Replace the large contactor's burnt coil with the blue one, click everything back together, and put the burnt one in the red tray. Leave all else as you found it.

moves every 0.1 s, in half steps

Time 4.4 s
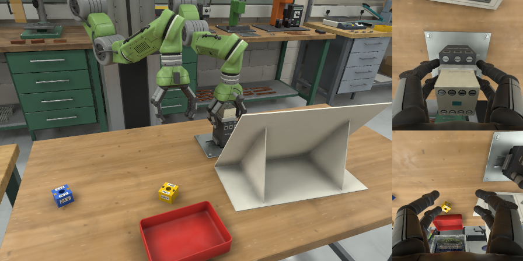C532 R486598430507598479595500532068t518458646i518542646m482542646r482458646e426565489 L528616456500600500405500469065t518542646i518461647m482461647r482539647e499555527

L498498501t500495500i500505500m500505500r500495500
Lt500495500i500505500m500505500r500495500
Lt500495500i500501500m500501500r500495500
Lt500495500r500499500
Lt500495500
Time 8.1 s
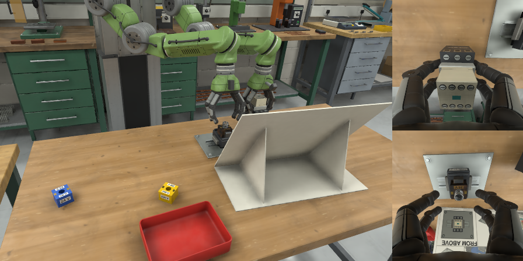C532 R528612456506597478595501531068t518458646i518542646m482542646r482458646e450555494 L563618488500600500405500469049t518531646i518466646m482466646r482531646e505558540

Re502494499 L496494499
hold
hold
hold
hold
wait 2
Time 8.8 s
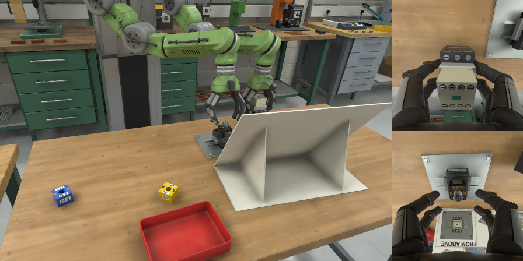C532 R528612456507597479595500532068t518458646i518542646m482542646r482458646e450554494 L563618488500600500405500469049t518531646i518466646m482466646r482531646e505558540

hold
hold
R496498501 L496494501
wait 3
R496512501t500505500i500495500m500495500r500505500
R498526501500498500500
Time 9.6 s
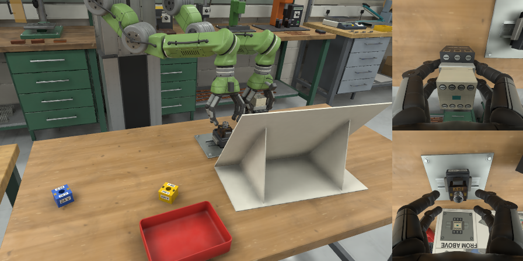C532 R528614456507597479595500532064t518460646i518540646m482540646r482460646e450554494 L562617488500600500405500469049t518531646i518466646m482466646r482531646e505558540

R498532501t500505500i500495500m500495500r500505500 L498496500
R498532501t500505500i500495500m500495500r500505500
R498528501t500505500i500495500m500495500r500505500
R496522501t500505500i500495500m500495500r500505500
R496510501t500505500i500495500m500495500r500505500
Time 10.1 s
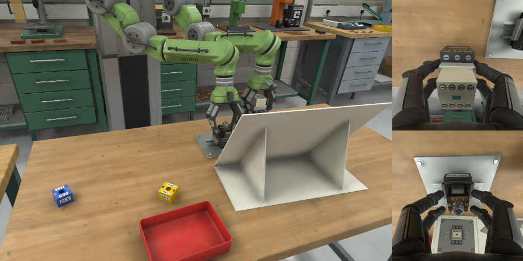C532 R528622456507597479595500532050t518468646i518533646m482533646r482467646e451554494 L562618488500600500405500469049t518531646i518466646m482466646r482531646e505558540

Rt500505500i500495500m500495500r500505500
Rt500505500i500495500m500495500r500505500
R498498501t500505500i500495500m500495500r500505500
Rt500505500i500495500m500495500r500505500
Rt500505500i500495500m500495500r500505500
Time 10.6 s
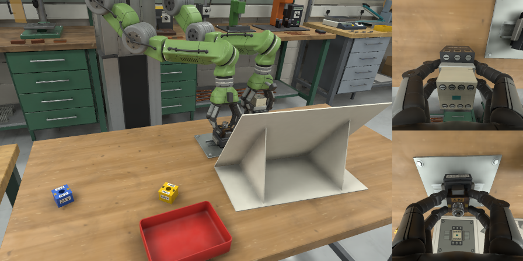C532 R528622456507597479595500532038t518474647i518528647m482527647r482473646e451554494 L562618488500600500405500469049t518531646i518466646m482466646r482531646e505558540

Rt500499500i500501500m500501500r500505500
R496496501t500505498i500493498m500493498r500506498
R496482501t500513495i500481494m500482494r500517494
R498464500t500520493i500470489m500470489r500527490
R498452500t500520493i500469488m500469488r500528489
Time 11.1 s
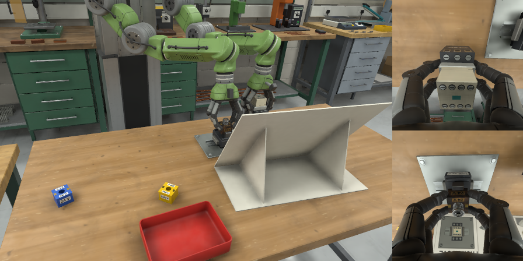C532 R528617456507597479595500532034t518476646i518526646m482526646r482476646e450555494 L563618488500600500405500469049t518531646i518466646m482466646r482531646e505558540

R496452501
R483458496500498500500
R466466487500496500500
R444476478500490500500
R422488466500486500500
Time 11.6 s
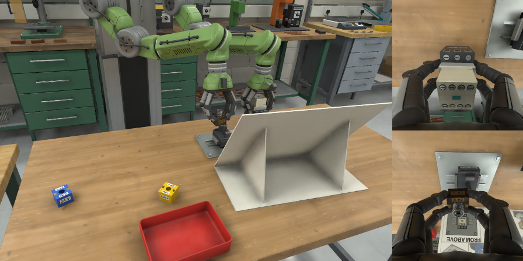C532 R520609452509597479593500538034t518476646i518526646m482526646r482476646e445558494 L562618488500600500405500469049t518531646i518466646m482466646r482531646e505558540

R408496463502486500500
R403500459500484502500
R405512460500484502500
R410526463500486502500
R427542471500488502500
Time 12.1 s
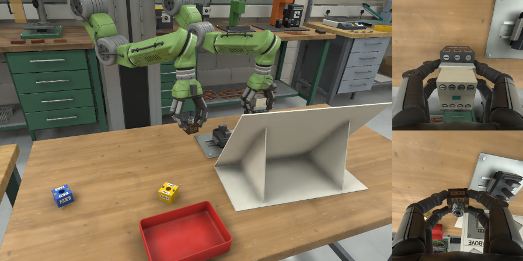C532 R496612442511597481587500550034t518476646i518526646m482526646r482476646e426566495 L562617488500600500405500469049t518531646i518466646m482466646r482531646e505558540

R446556478500490500500
R464564487
R477564492498498500500
R488550497
R496534501
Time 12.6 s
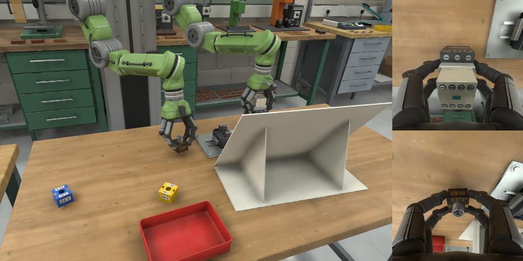C532 R489628438512597481585500553034t518476646i518526646m482526646r482476646e419569497 L562618488500600500405500469049t518531646i518466646m482466646r482531646e505558540

R497524503500500500500
R497518503
R498508501
R498502501
hold
hold
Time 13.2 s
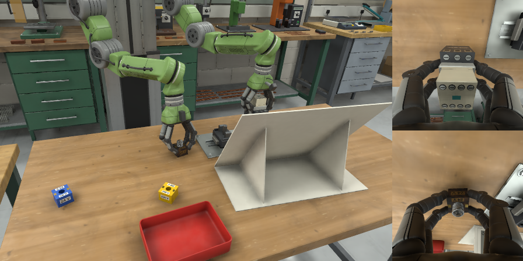C532 R489632439512598481585500553034t518476646i518526646m482526646r482476646e419570497 L562618488500600500405500469049t518531646i518466646m482466646r482531646e505558540

R498498501t500515495i500477492m500478492r500521492
R498500501t500505499i500492498m500492498r500507498
Rt500499500i500501500m500501500r500499500
Rt500499500i500501500m500501500r500499500
Rt500498500i500502500m500502500r500499500
R498496500t500498500i500502500m500502500r500498500
R498476500t500494500i500505500m500505500r500494500
R496450499t500489500i500511500m500511500r500488500
R488436497t500487500i500512500m500512500r500486500
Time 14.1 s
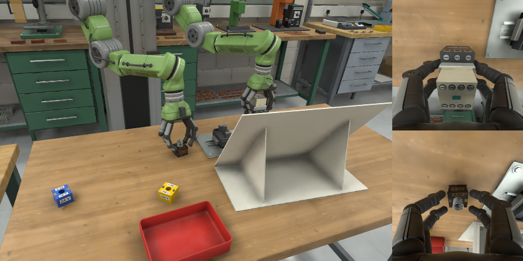C532 R489627438512597481584500554049t518468646i518532646m482532646r482468646e419569497 L562618488500600500405500469049t518531646i518466646m482466646r482531646e505558540

R478434488500498500500
R456452468i500505500m500505500
R432476450500496500500
R420490441
R417492438500496502500
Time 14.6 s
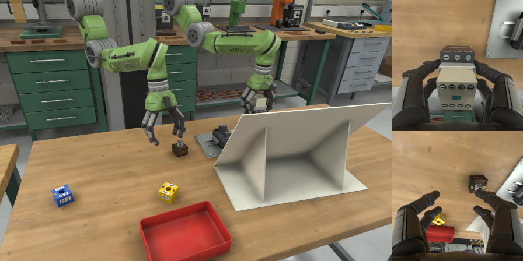C532 R476616429513597482583499556067t518459646i518541646m482541646r482458646e415569495 L562618488500600500405500469049t518531646i518466646m482466646r482531646e505558540

R415494435500496502500
R413498435500496502500
R413498435500496502500
R411498434498496500500
R411498434498496500500
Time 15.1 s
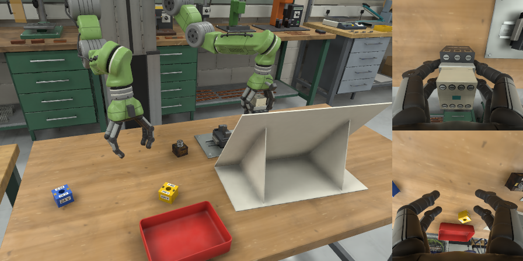C532 R453616411514597482581499559067t518459646i518542646m482541646r482458646e410569490 L562618488500600500405500469049t518531646i518466646m482466646r482531646e505558540

R411500434500496502500
R414500433500496502500
R415500435
R417500438498496501500
R420502441
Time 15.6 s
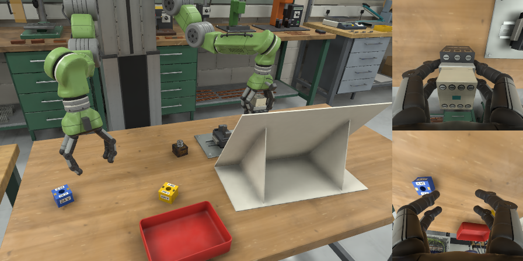C532 R430616393514597483578499563067t518459646i518542646m482541646r482458646e406565479 L562617488500600500405500469049t518531646i518466646m482466646r482531646e505558540

R423508444500496502500
R432512450
R448518462498498500500
R467522477
R484514490
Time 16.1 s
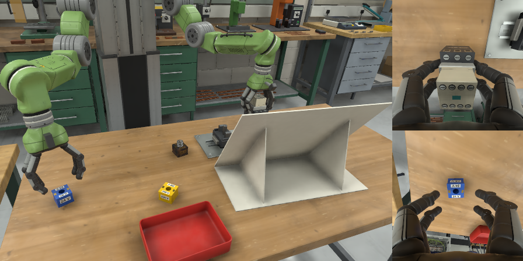C532 R415621381515597483576499565067t518459646i518542646m482541646r482458646e401561468 L562617488500600500405500469049t518531646i518466646m482466646r482531646e505558540

hold
R500496502
hold
hold
hold
hold
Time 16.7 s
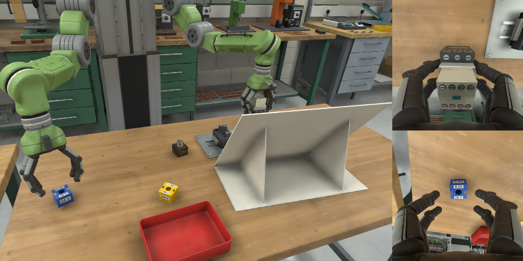C532 R414621380515597483576500564067t518459646i518542646m482541646r482458646e401561468 L562617488500600500405500469049t518531646i518466646m482466646r482531646e505558540

hold
R501498504
hold
hold
hold
R499514504t500505500i500495500m500495500r500505500
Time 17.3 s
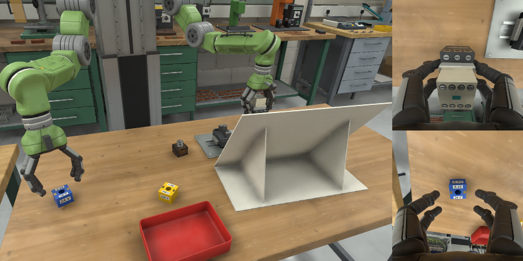C532 R414622380515597483576500564067t518459646i518541646m482541646r482458646e401561468 L562617488500600500405500469049t518531646i518466646m482466646r482531646e505558540

R501528504
R500534506500500502500t500505500i500495500m500495500r500505500
R499532504t500505500i500495500m500495500r500505500
R499530504500500500500t500505500i500495500m500495500r500505500
R499522504t500505500i500495500m500495500r500505500
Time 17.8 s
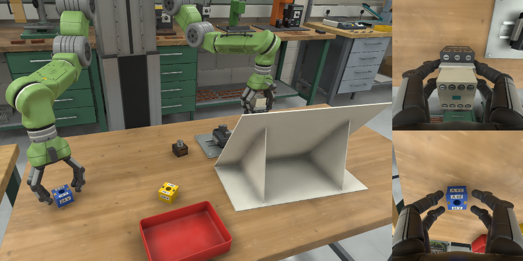C532 R415631381514598484576500565051t518467646i518534647m482534646r482466646e401561468 L562617488500600500405500469049t518531646i518466646m482466646r482531646e505558540

R499512504t500505500i500495500m500495500r500505500
Rt500504500i500495500m500495500r500505500
Rt500504500i500495500m500495500r500504500
Rt500504500i500495500m500495500r500504500
Rt500504500i500495500m500495500r500504500
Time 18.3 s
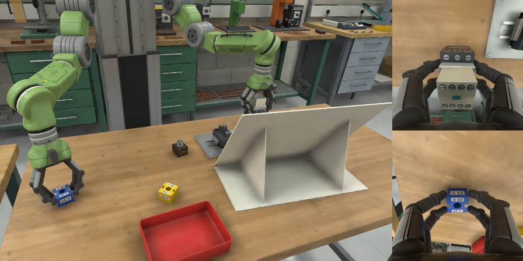C532 R415632381514598483576500565039t518473646i518527647m482527646r482471646e401562469 L562617488500600500405500469049t518531646i518466646m482466646r482531646e505558540

Rt500504500i500495500m500495500r500504500
Rt500499500i500500499m500499500r500499500
Rt500507498i500489497m500490497r500510498
Rt500515495i500478492m500479492r500522493
Rt500522492i500470488m500471488r500531488
R498494501r500529489
